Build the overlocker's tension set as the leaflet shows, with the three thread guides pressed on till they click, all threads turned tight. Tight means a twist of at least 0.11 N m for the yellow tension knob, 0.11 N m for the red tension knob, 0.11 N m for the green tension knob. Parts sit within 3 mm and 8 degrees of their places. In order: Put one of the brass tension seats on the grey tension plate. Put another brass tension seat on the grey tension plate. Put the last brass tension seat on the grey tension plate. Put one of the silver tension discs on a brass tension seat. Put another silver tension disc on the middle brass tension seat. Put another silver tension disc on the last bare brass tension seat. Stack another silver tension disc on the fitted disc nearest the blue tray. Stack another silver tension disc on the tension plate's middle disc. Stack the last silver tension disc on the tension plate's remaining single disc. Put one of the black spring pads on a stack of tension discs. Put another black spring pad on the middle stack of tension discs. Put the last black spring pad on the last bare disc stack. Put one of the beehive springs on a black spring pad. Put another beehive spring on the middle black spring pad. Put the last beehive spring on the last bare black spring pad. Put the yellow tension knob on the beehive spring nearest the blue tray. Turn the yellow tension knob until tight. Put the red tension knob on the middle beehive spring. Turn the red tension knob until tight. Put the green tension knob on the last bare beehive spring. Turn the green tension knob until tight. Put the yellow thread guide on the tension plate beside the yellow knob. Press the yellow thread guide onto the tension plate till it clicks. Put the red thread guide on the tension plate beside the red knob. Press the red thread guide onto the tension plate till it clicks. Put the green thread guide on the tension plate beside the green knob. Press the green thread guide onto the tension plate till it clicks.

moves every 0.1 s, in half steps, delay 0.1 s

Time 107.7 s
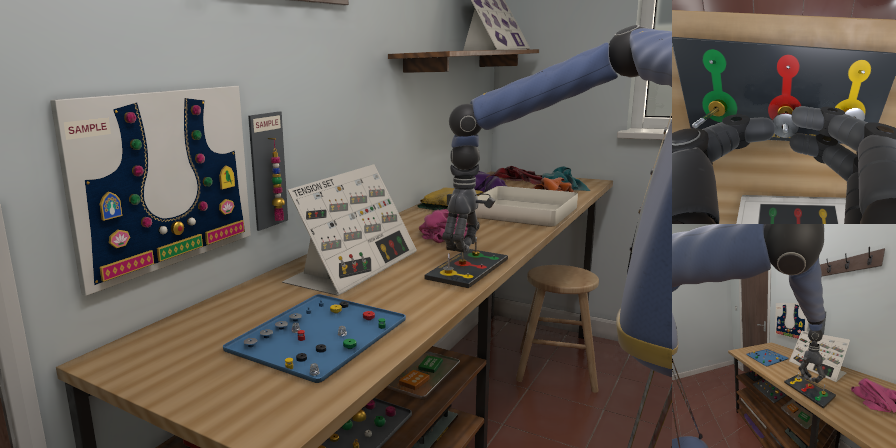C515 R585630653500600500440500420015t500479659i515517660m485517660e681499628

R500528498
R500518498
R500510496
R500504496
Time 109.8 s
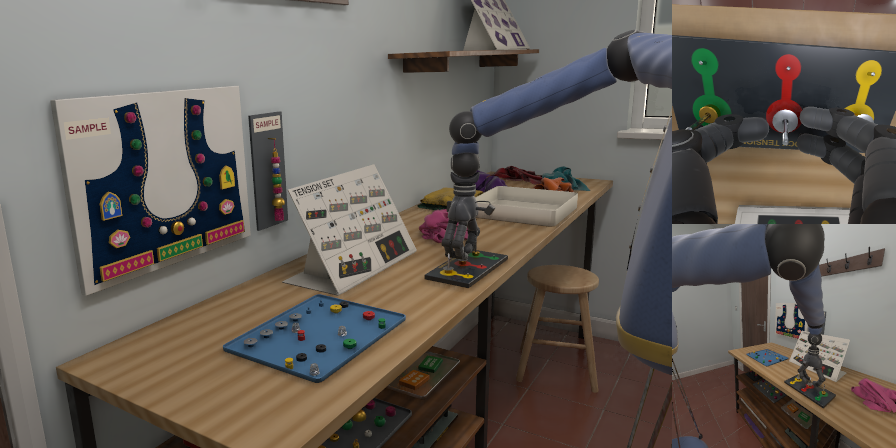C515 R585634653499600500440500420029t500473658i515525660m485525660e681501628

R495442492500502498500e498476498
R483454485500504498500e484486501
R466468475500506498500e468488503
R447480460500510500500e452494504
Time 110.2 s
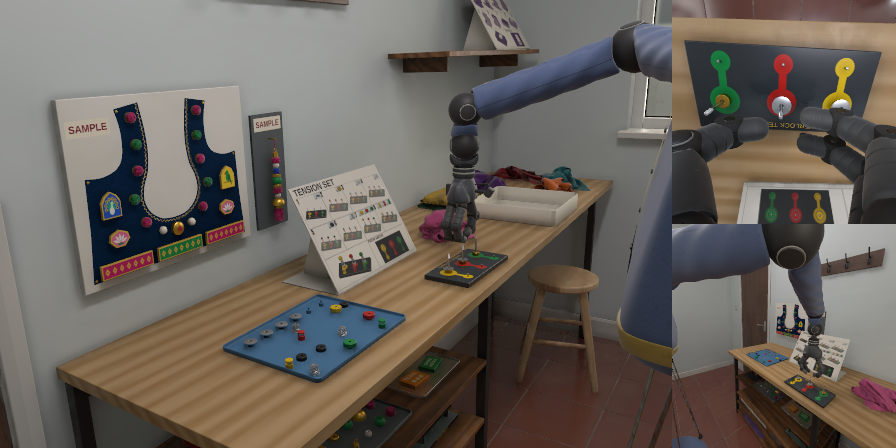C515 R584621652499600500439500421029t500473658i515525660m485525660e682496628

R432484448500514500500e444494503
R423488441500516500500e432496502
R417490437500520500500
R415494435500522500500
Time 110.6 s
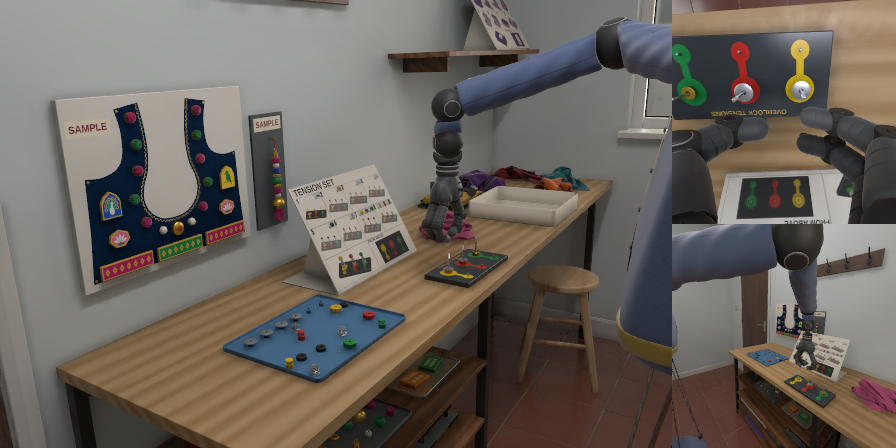C515 R570618642500600500432500427029t500473658i515525660m485525660e670493628

R415496435500524500500
R413496435500526500500e414504495
R413496437500526502500e412500491
R413496435500526502500
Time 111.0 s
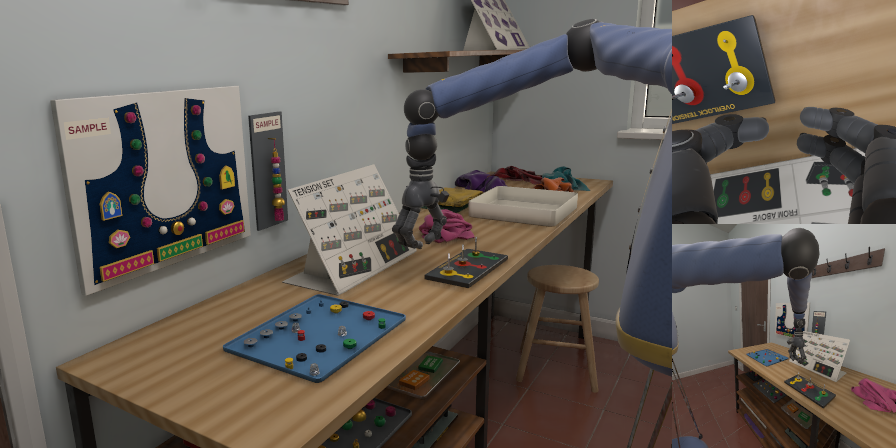C515 R551617628500600501419501441029t500473658i515525660m485525660e651494628

R417498435500528500500
R415498437500528500500
R413498437500528502500e413510479
R413496435500530502500
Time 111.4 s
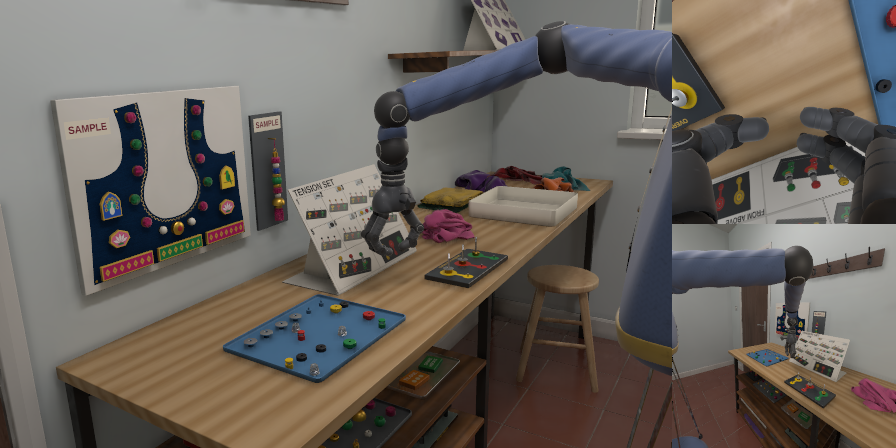C515 R531617614500600501409501459029t500473658i515525660m485525660e632495624

R415494435500530502500e412498471
R415496435500528502500e409488464
R415496435500526502500e409492460
R415498435500526500500
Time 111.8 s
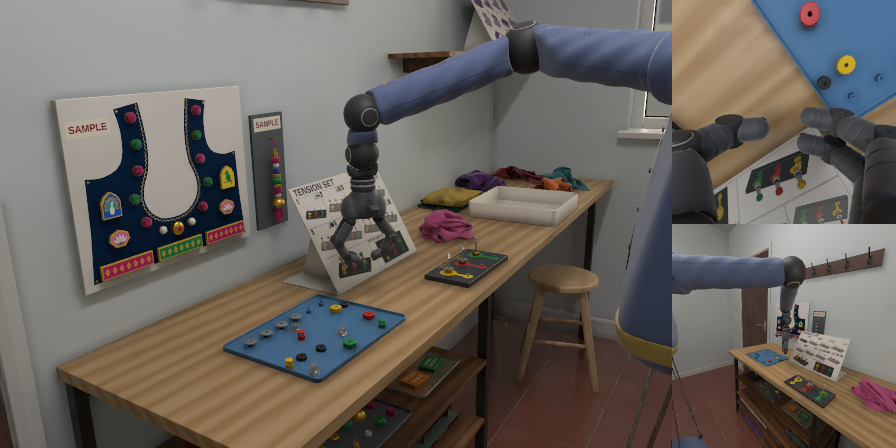C515 R512617601500600500402500481029t500473658i515525660m485525660e612494617

R413498437500526500500
R415502437500524502500
R417508435502522502500e418518451
R419514437502520502500e413498441
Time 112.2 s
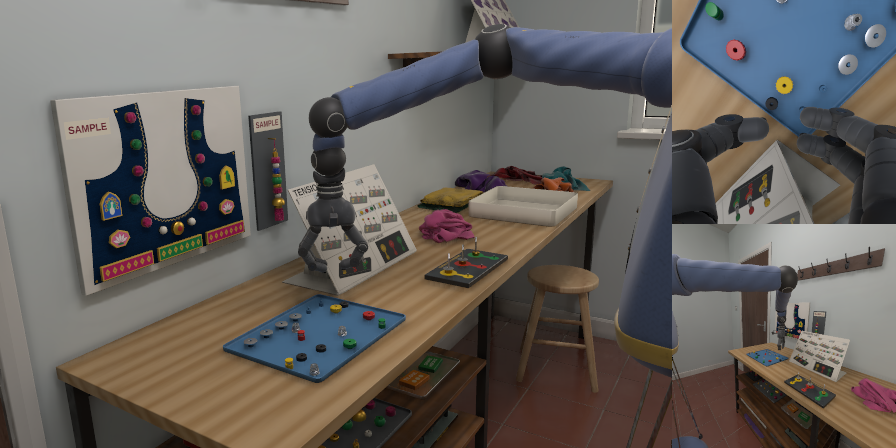C515 R493618587500600500400500500029t500473658i515525660m485525660e593497608

R425522442500518502500e417502439
R438530453500514502500
R457538466502510502500
R474540480502506502500
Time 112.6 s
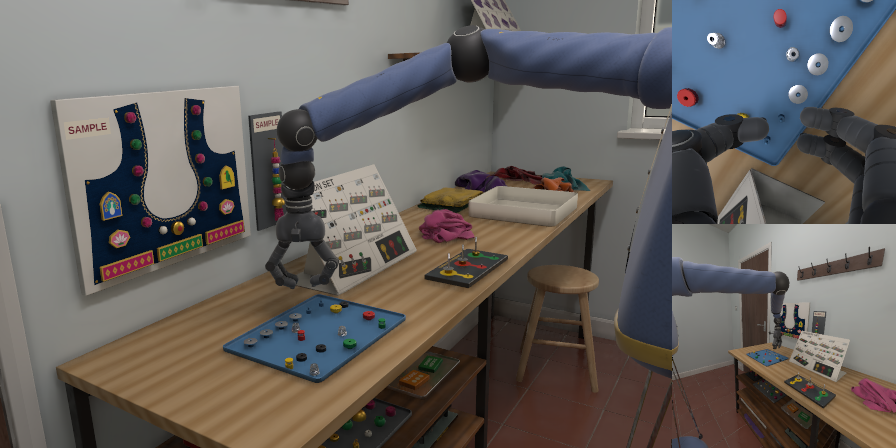C515 R476623575500600500401500514029t500473658i515525660m485525660e576498596

R487532489500504502500
R496518496
R500506498
hold
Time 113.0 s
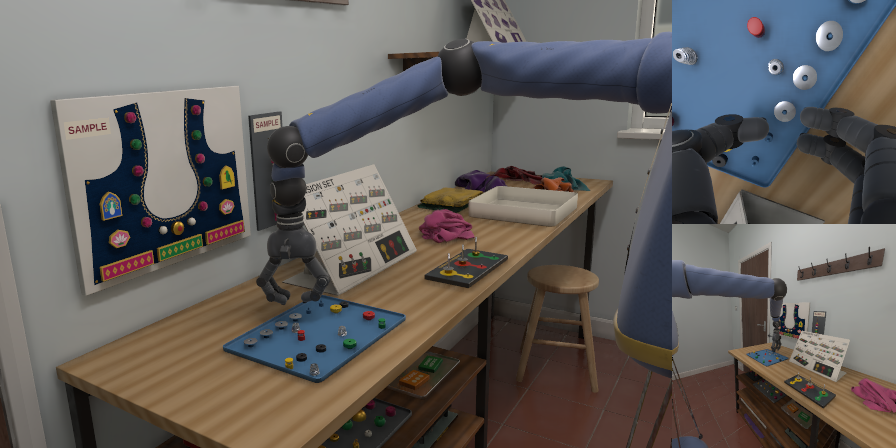C515 R473631572500600500402500518029t500473658i515525660m485525660e572504593

hold
R500516496
R502536496
R502540496
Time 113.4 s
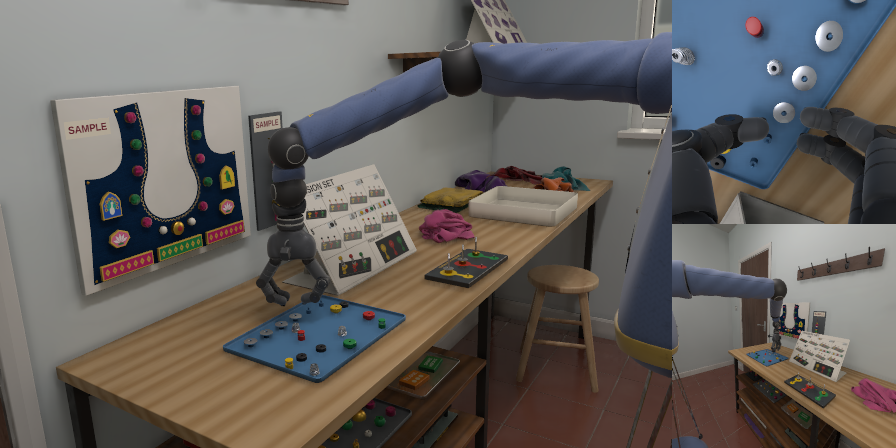C515 R472632572499600500402499518029t500473658i515525660m485525660e571505593

R500532498
R500516496
hold
hold
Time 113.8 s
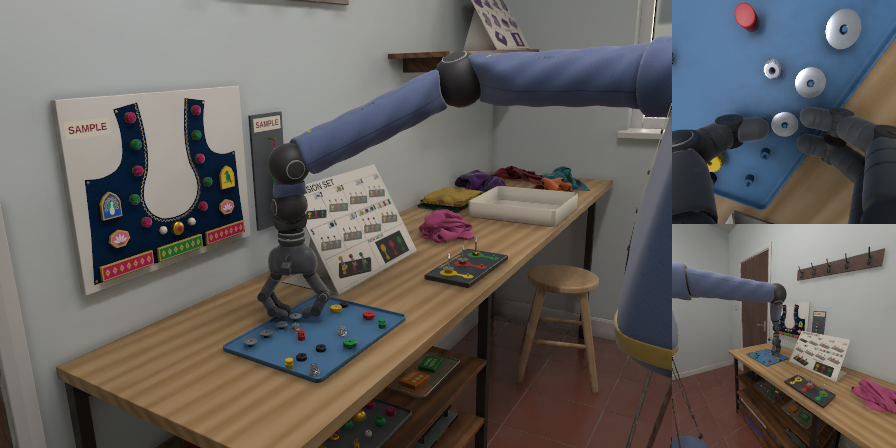C515 R473640572500600500402500518029t500473658i515525660m485525660e571510592

hold
Rt500506500i500496500m500496500
Ri500490500m500490500
Rt500505500i500490500m500495500
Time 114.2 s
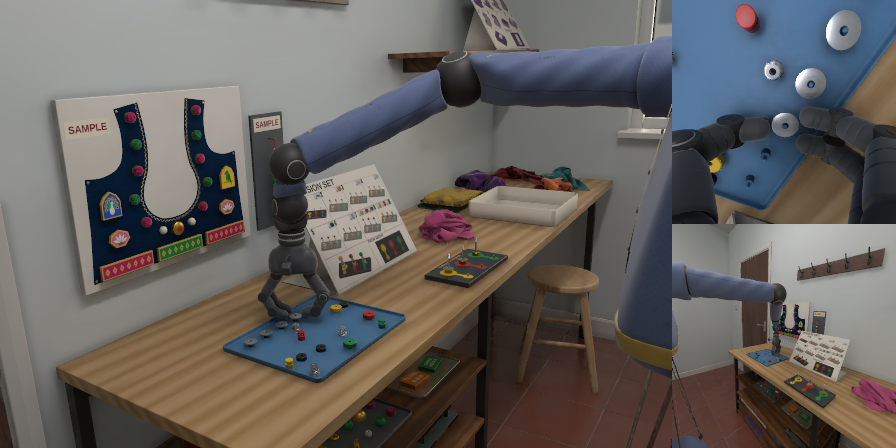C515 R473640572499600500402499518024t500476658i515523660m485523660e571510592

Rt500503500i500495500m500495500
Rt500499500i500500499m500499500
Rt500500499i500500499m500498499
R500496498
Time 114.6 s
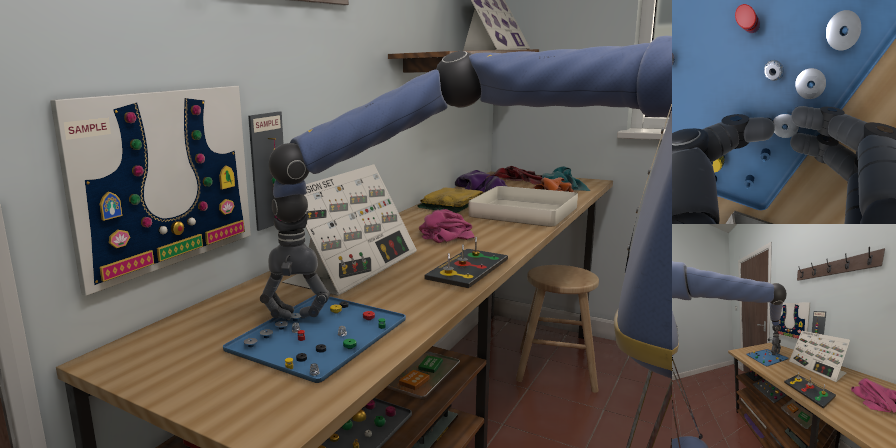C515 R473640572499600500402499518016t500478659i515517660m485518660e571510592

R500486498t500502499i500498500m500497499
R502472498m500498500e495484494
R504458498
R506448502500498500500
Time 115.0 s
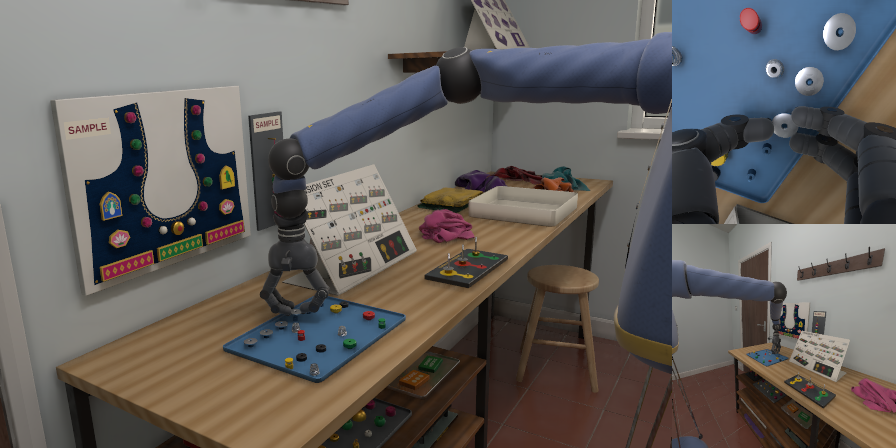C515 R473636572499600500402499518016t500478658i515516660m485517660e571508592

R523444514500494498500m500498499
R540438529500490498500
R561452545500486500500e553464538
R575466558500484500500t500503499i500498499m500497499e566468546
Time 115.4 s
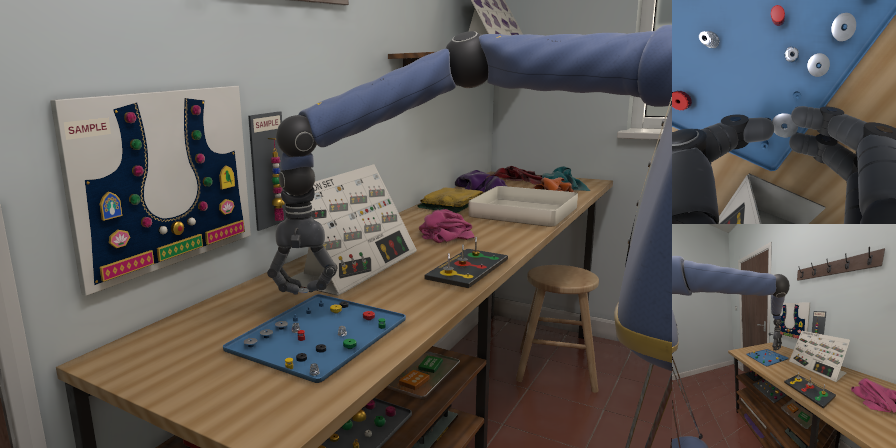C515 R479624577500600500401499512016t500478658i515516660m485517660e577500597

R585478563500482498500e574476548
R585486565500480498500e574482546
R585496563500480498500e577490544
R585496565500478498500e577488540
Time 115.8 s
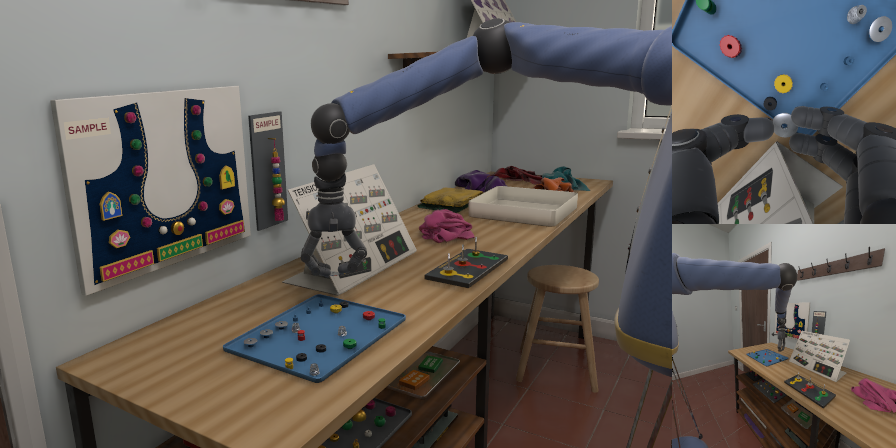C515 R497621591499600501400499498016t500478659i515516660m485517660e594493608

R587498565500476498500e581488539
R587498563500476500500e579490535
R587496563500476498500
R587496565500476498500
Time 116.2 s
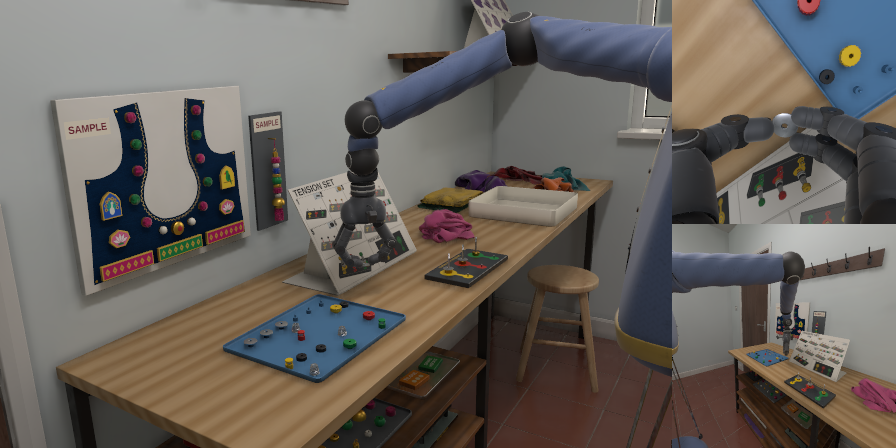C515 R516621606499600501402499480016t500478659i515516660m485517660e613490617

R585498565500474498500
R585496565500474498500e580494523
R587496563500474500500e577492518
R585496563500474500500e583508519
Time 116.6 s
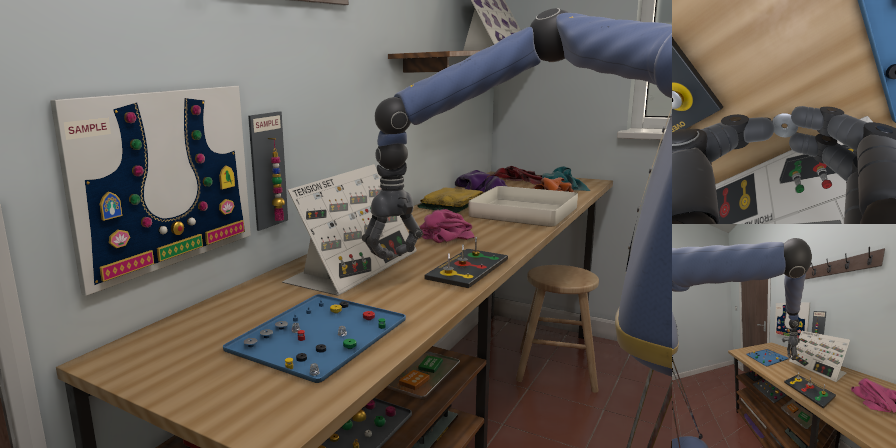C515 R536621621500600500408500461016t500478659i515516660m485517660e631488623

R585496563500476498500e585524519
R587498563500476498500
R587496565500476498500
R587496565500476498500
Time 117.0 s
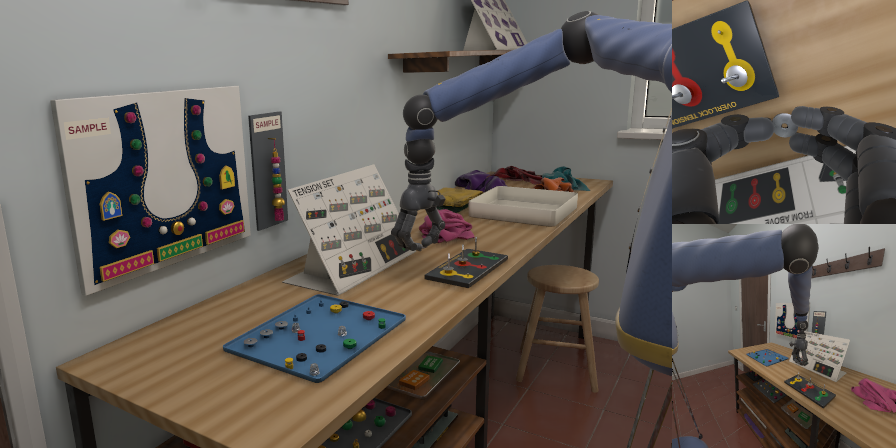C515 R552621634500600500416500446016t500478659i515516660m485517660e651490627

R585496563502478500500
R585496563502478500500e580526505
R587496565500480498500e574526502
R587498565500482498500e566512497
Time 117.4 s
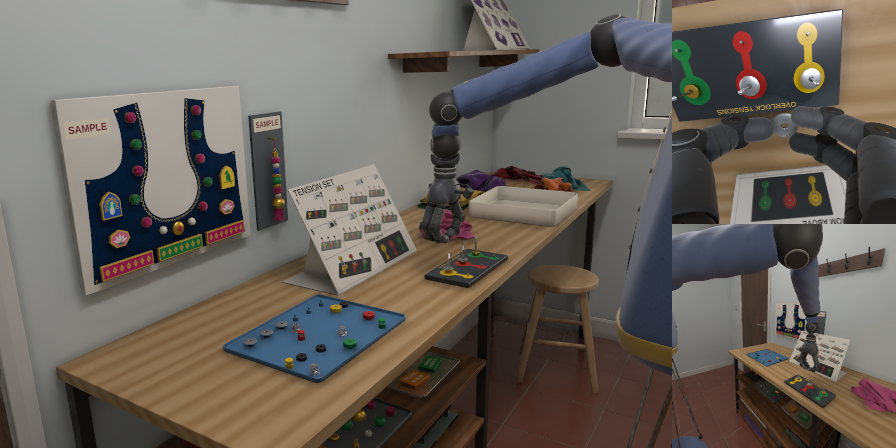C515 R574621651500600500429500430016t500478659i515516660m485517660e670492628

R581496561502484500500e556508497
R576494556502486500500e548506496
R566498550500488498500
R553502538500492498500
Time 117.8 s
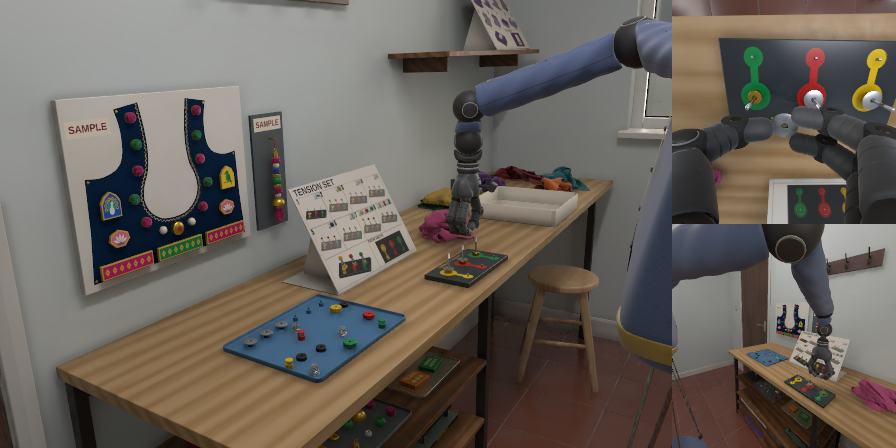C515 R591621664500600500438500422016t500478659i515516660m485517660e684493627

R536504527502496500500
R523506514502498500500
R512502505
R504498500
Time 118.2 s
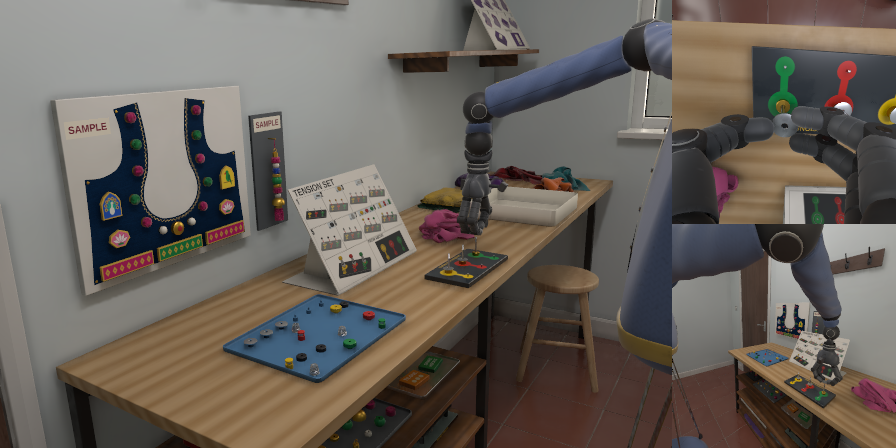C515 R599623670500600500440500420016t500478659i515516660m485517660e690495626

hold
hold
R500502498
R498508498500498500500
R498510498e494522503
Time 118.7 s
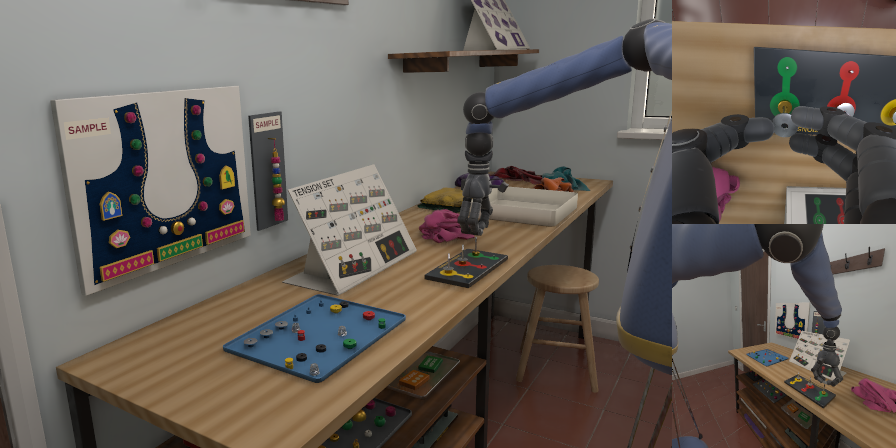C515 R599623670500600500440500420016t500478659i515516660m485517660e690496627

R500508496e496526504
R500506496e500520502
R500506496e496512502
R500512496e488510503
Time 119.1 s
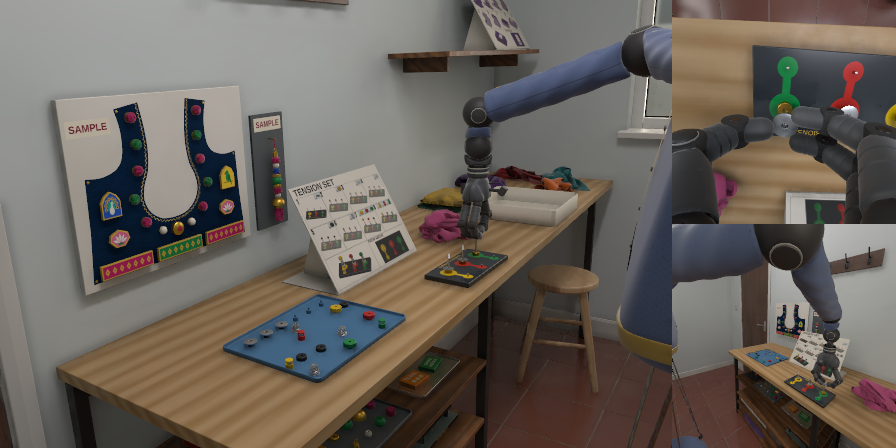C515 R599626670500600500441500419016t500478659i515516660m485517660e690499627

R500518496
R500526496
R500530498
R500528498
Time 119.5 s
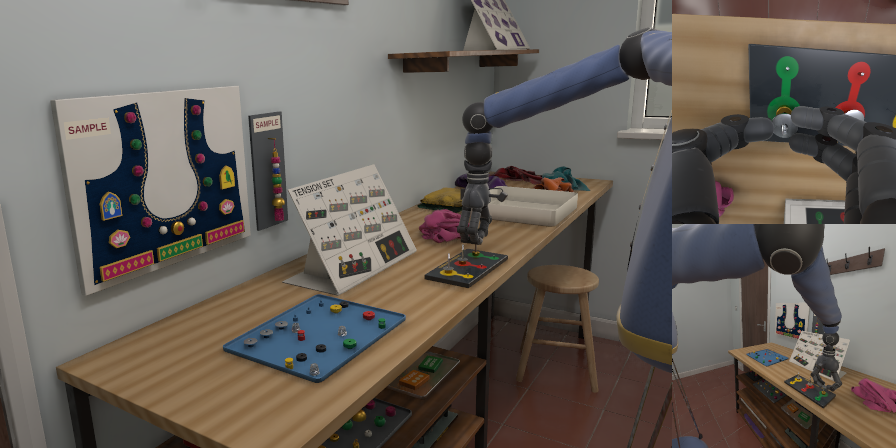C515 R599630670500600500441500419015t500478659i515516660m485517660e688501627

R502522498
R500512498
R500506496
R500502496
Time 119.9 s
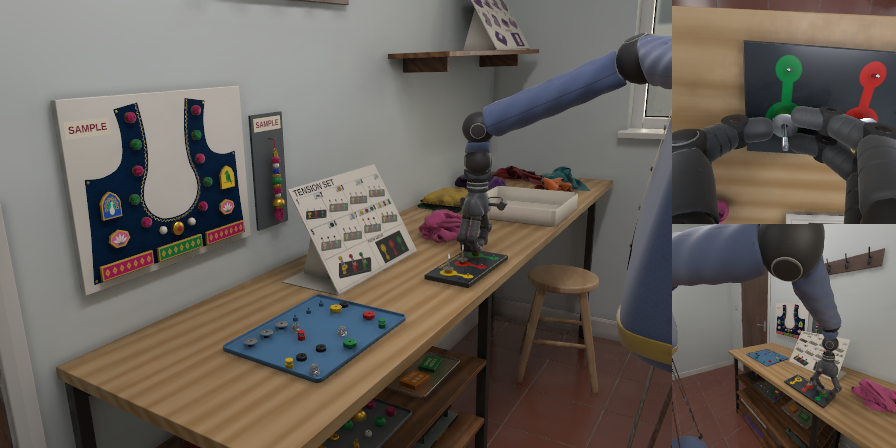C515 R599636670500600500441500419015t500478659i515516660m485517660e687503628

hold
hold
Rt500501500i500499500m500499500
Rt500500499i500499500m500499500
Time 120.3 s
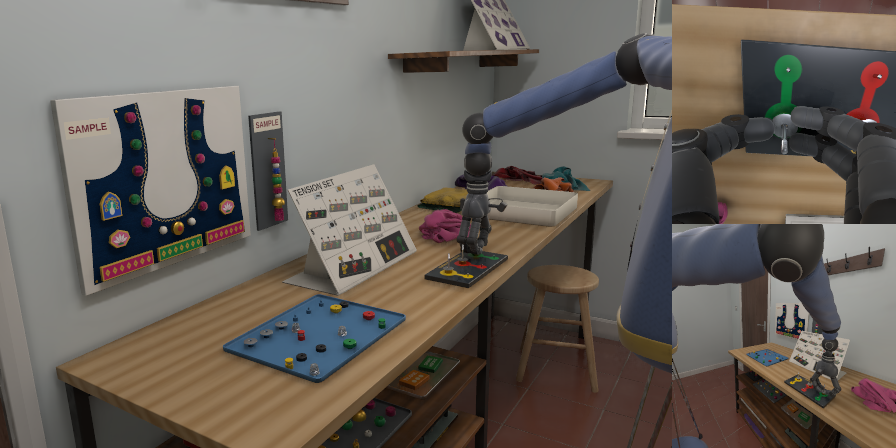C515 R599637670500600500441500419015t500479658i515516660m485516660e687504628

Rt500498500i500502500m500502500
Rt500497500i500503500m500503500
Rt500496500i500505500m500505500
Rt500495500i500507500m500507500
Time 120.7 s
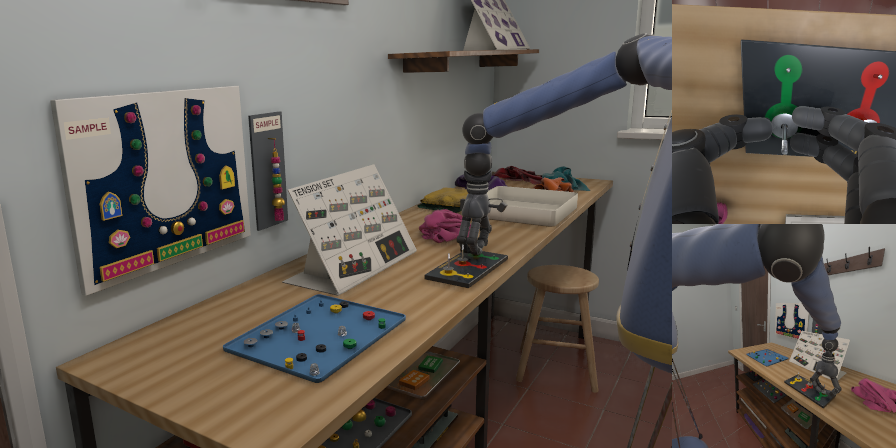C515 R599637670500600500441500419019t500477658i515518660m485518660e687504628

Rt500497500i500506500m500506500
hold
Ri500502500
hold
R500488498t500501500
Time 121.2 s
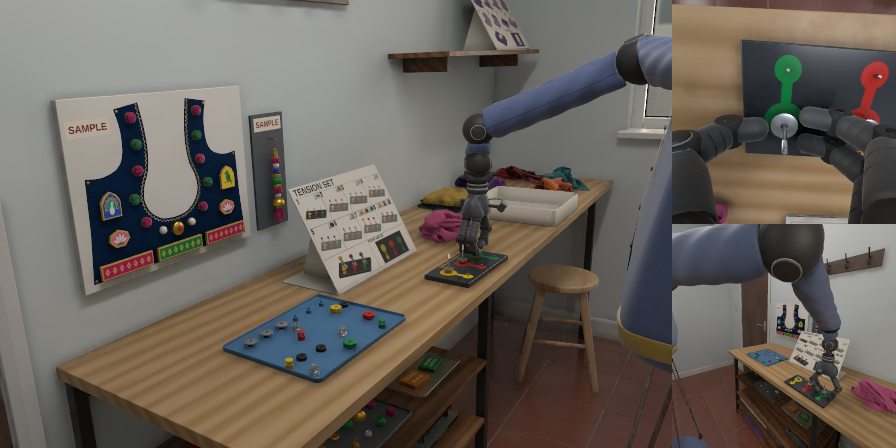C515 R599637670500600500441500419029t500473658i515524660m485525660e687504628

R500472498
R500454496
R500440496e508476497
R498436496
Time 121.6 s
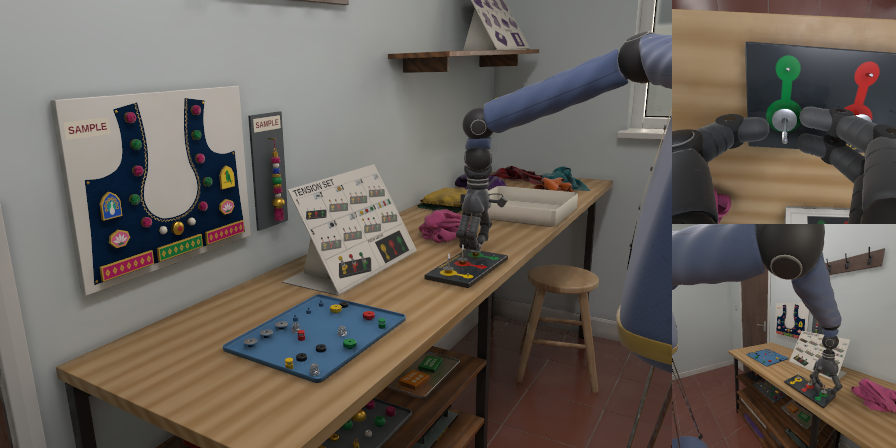C515 R599633670500600500441500419029t500474658i515525660m485525660e689502627

R493442491
R478456480500502498500
R461470465500504498500
R444480449500506500500
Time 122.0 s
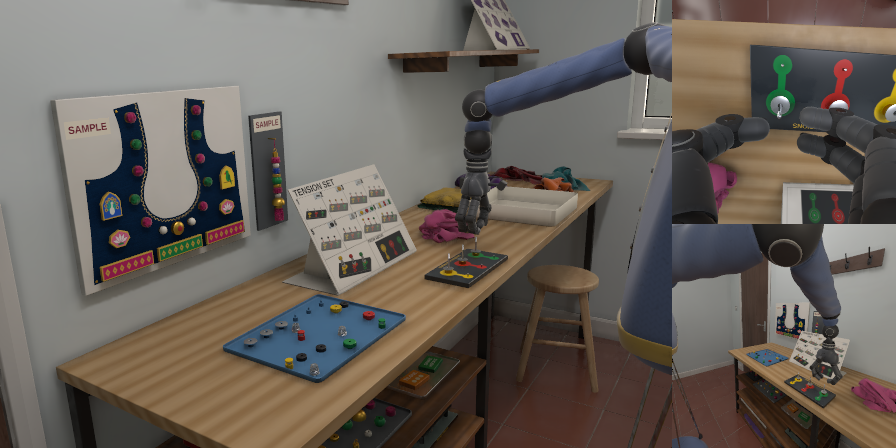C515 R596620668500600500440500420028t500474658i515525660m485525660e690497627

R431486436500508500500e451492506
R424490428500508500500e435492507
R418492425500510500500e431498506
R418496423498510500500e431498504
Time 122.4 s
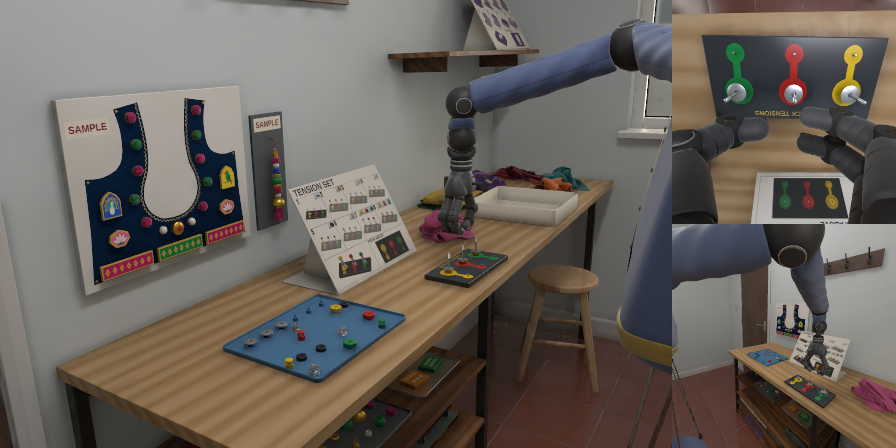C515 R584618658500600501437501423028t500474658i515525660m485525660e680495628

R418496425498510502500
R418496425500512500500
R418498425500512500500
R416498423500512502500e422504498
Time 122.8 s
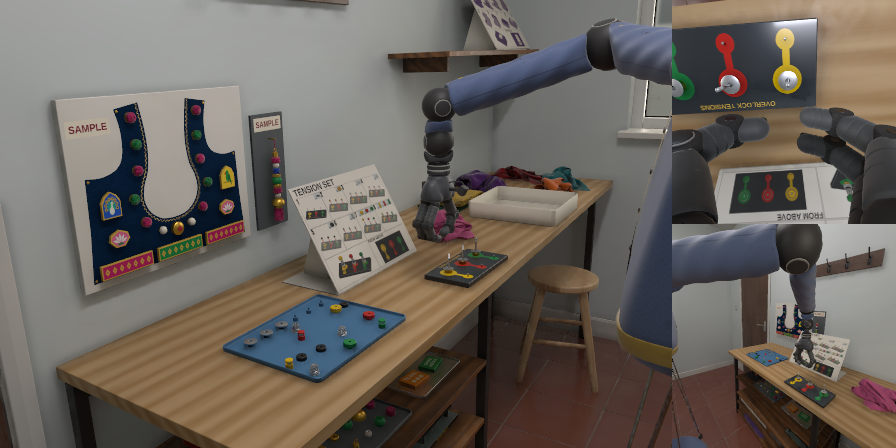C515 R566617642500600500430500428028t500474658i515525660m485525660e664494628

R418496425500512502500e418500493
R418496425500514500500e418502491
R420498423498514500500e419510489
R418496425498514502500e415508485
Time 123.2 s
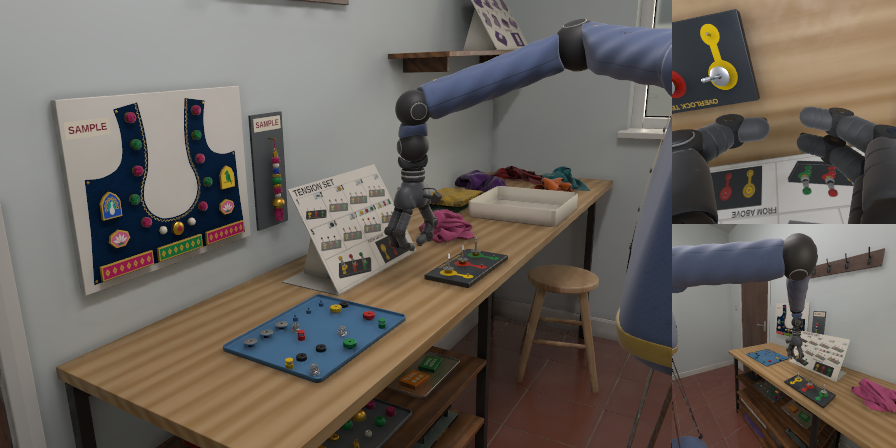C515 R545617624500600501423501436028t500474658i515525660m485525660e646494627

R416496425500514502500e411508481
R418498423500514500500e411512479
R418498425500514500500e410512475
R416496425500514502500e412504471
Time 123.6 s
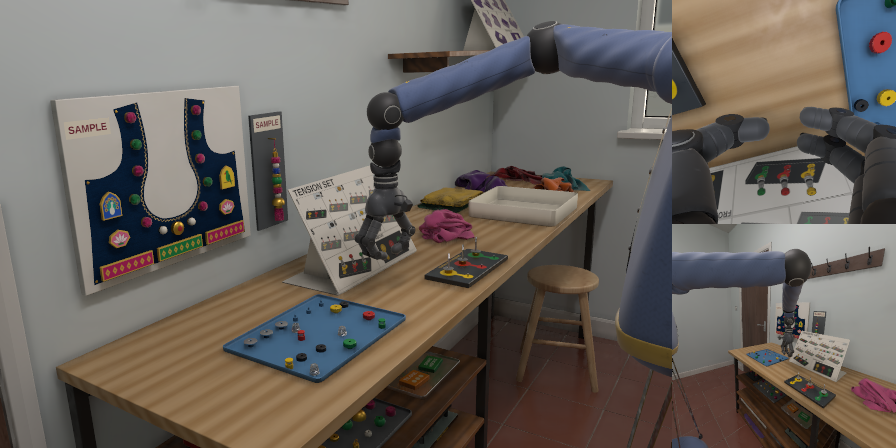C515 R527617607501600500416501445028t500474658i515525660m485525660e626495623

R418496425500514502500e409484462
R418496425500514502500e409482458
R418496425502514500500
R420498425502514500500
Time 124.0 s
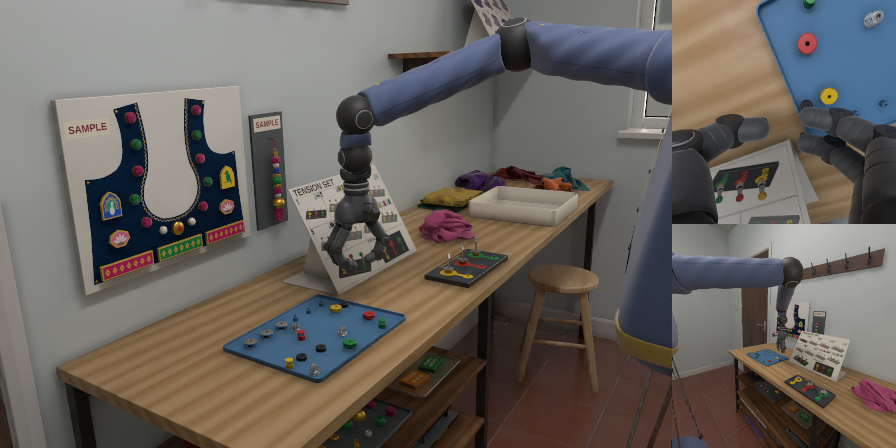C515 R508617591500600500411500455028t500474658i515525660m485525660e606492614

R418498425500514502500
R418496425500512502500e418512449
R418498425500512502500e414514443
R418496423500512502500e413502435
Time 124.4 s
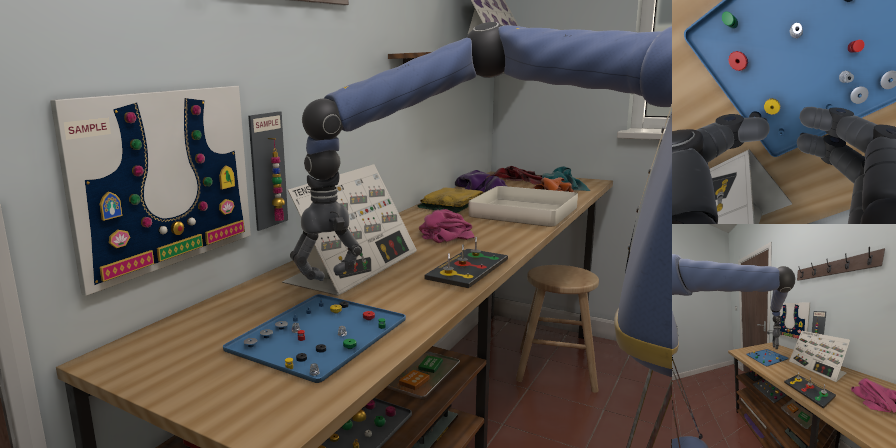C515 R490618575500600500407501464028t500474658i515525660m485525660e587495604

R420498425500512500500e414488427
R418500425502510502500e414500423
R418506425502510502500e424520428
R422516427500510502500e426534426
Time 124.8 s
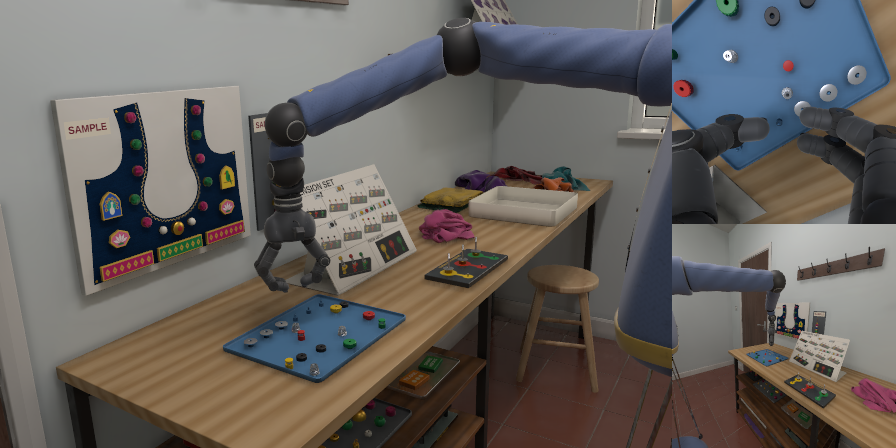C515 R474618561501600500404501472028t500474658i515525660m485525660e568493588

R425524434500508502500e430538424
R438532443500506502500e443540435
R455540456500506502500
R472538474
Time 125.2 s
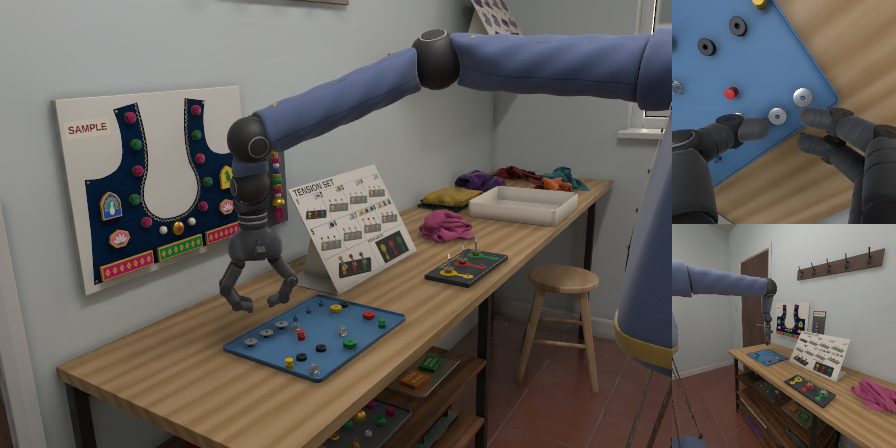C515 R455623545501600500402501479028t500474658i515525660m485525660e553500572

R489534485502502502500
R497520494
hold
hold
